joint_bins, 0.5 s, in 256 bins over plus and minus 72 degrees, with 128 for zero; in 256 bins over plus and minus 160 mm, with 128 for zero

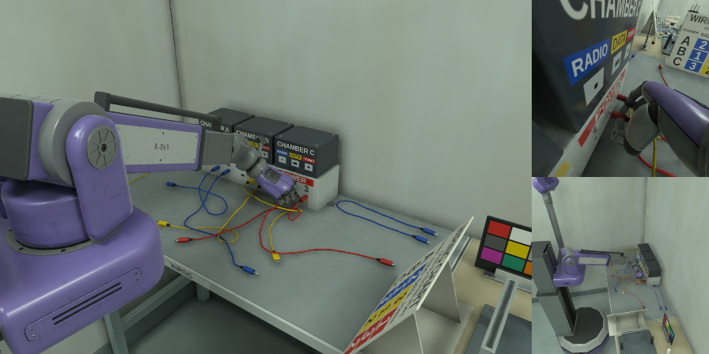R joints -24 66 152 -49 -62 137, 700 147 789, 45 8 -89, 15 -99 -1, 0, tips 17 36 104, 19 57 103, 7 33 71, -8 29 64, -17 31 57. Torso joints 714. Base. Camera -117 -579 1423, 63 63 -46, 70 -71 -2

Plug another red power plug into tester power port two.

128 127 133 125 130 134 2 129 133 124 129 124 125 128 128 128 128 128 128 128 128 128 128 128 128 128
